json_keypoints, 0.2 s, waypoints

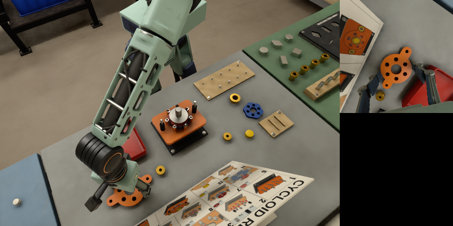R 354 -509 21, 0 -1 -100, -87 -49 0, 94. Base. Camera 566 -515 682, -39 36 -85, 73 69 -4
{"arm": {"points": [353.7, -507.5, 141.3, 403.4, -480.5, 21.2, 304.7, -536.6, 21.5]}, "base": [0.0, 0.0, 0.000]}

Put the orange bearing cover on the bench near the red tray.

{"arm": {"points": [353.8, -507.4, 138.8, 399.2, -483.1, 18.6, 308.9, -534.3, 19.0]}}
